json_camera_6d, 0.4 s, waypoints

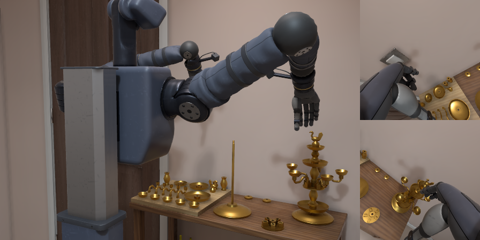R 396 17 1227, 0 99 12, 45 -10 89, 96, tips 15 -12 123, 21 106 124, 4 106 125, -13 107 122, -28 104 102. L 95 -82 1529, 0 99 12, -45 10 -89, 79, tips 15 12 123, 17 -105 124, 5 -60 108, -12 -61 113, -25 -74 109. Base. Camera 529, 0 -99 -12
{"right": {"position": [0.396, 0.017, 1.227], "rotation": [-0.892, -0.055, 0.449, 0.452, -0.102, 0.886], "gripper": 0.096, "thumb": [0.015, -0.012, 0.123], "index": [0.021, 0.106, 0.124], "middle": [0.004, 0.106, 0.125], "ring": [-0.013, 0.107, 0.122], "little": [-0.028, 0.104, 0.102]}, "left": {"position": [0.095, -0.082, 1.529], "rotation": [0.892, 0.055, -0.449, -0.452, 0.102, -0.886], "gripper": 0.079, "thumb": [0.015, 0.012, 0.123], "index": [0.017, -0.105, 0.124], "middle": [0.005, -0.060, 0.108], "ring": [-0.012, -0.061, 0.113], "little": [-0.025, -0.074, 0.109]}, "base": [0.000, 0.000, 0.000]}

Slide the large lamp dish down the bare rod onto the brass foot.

{"right": {"position": [0.396, 0.017, 1.227], "rotation": [-0.892, -0.055, 0.449, 0.452, -0.102, 0.886], "gripper": 0.096, "thumb": [0.015, -0.012, 0.123], "index": [0.021, 0.106, 0.124], "middle": [0.004, 0.106, 0.125], "ring": [-0.013, 0.107, 0.122], "little": [-0.028, 0.104, 0.102]}, "left": {"position": [0.095, -0.082, 1.530], "rotation": [0.892, 0.055, -0.449, -0.452, 0.102, -0.886], "gripper": 0.072, "thumb": [0.015, 0.012, 0.123], "index": [0.015, -0.106, 0.124], "middle": [0.006, -0.043, 0.075], "ring": [-0.009, -0.040, 0.070], "little": [-0.021, -0.039, 0.063]}, "base": [0.000, 0.000, 0.001]}
